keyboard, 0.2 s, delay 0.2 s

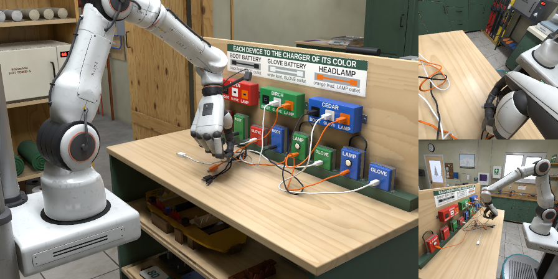R 51 497 1414, 33 93 19, -39 31 -87, 0, tips 21 52 154, 27 78 158, 9 64 89, -14 61 79, -31 59 72. Base. Camera 570, -1 30 95, 100 2 0

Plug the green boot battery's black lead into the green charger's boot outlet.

> d4 f15 s9 k7 e4 l1
